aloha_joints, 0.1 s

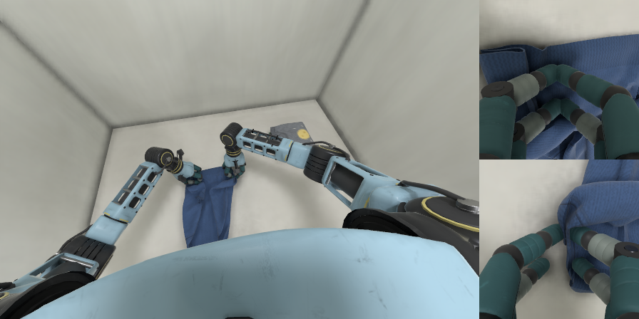R joints 45 14 -70 71 58 -89 -39, 423 -54 820, -22 1 -98, 0 100 1, 0, tips 18 -2 131, 19 15 131, -19 21 131, -19 -18 131. L joints 16 26 -35 91 -133 80 -60, 433 118 818, 0 -34 -94, 1 -94 34, 0, tips 19 3 129, 19 -6 130, -19 -3 130, -19 6 130. Torso joints 797. Base. Camera 118 -12 1480, 49 -10 -87, -19 -98 0
[0.285, 0.446, -0.606, 1.585, -2.315, 1.397, -1.043, 0.00, 0.019, 0.003, 0.129, 0.019, -0.006, 0.130, -0.019, -0.003, 0.130, -0.019, 0.006, 0.130, 0.792, 0.250, -1.227, 1.236, 1.009, -1.549, -0.680, 0.00, 0.018, -0.002, 0.131, 0.019, 0.015, 0.131, -0.019, 0.021, 0.131, -0.019, -0.018, 0.131, 0.797, 0.000, 0.000, 0.000]

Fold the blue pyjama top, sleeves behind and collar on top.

[0.285, 0.446, -0.606, 1.584, -2.315, 1.397, -1.042, 0.00, 0.019, -0.025, 0.110, 0.019, 0.035, 0.094, -0.019, 0.037, 0.093, -0.019, -0.035, 0.094, 0.797, 0.253, -1.225, 1.248, 1.012, -1.565, -0.671, 0.00, 0.018, 0.028, 0.109, 0.019, -0.031, 0.095, -0.019, 0.019, 0.132, -0.019, -0.018, 0.131, 0.797, 0.000, 0.000, 0.000]
